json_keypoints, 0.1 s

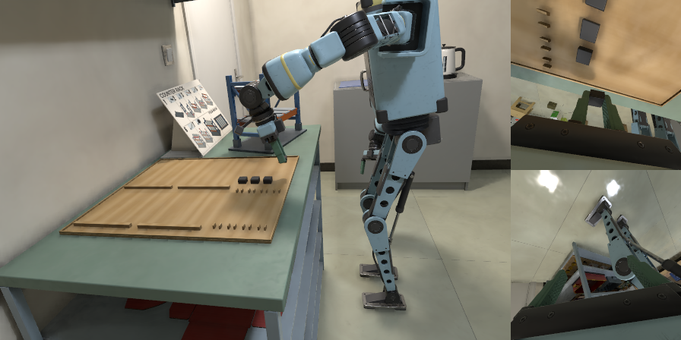R 28 -334 513, 17 52 -83, -77 60 22, 110. L 369 538 923, -33 -2 -94, 7 -100 -1, 24. Base. Camera 196 1519 1271, 24 -90 -36, -97 -22 -10
{"right": {"points": [6.9, -397.3, 612.8, 77.3, -373.8, 498.3, -22.2, -295.2, 527.0]}, "left": {"points": [408.4, 540.1, 1036.7, 370.7, 516.1, 923.1, 367.6, 559.9, 923.4]}, "base": [0.0, 0.0, 0.000]}

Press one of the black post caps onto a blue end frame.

{"left": {"points": [401.0, 497.2, 1062.9, 364.7, 480.8, 949.3, 361.4, 500.9, 949.2]}, "base": [0.0, -0.1, 0.000]}
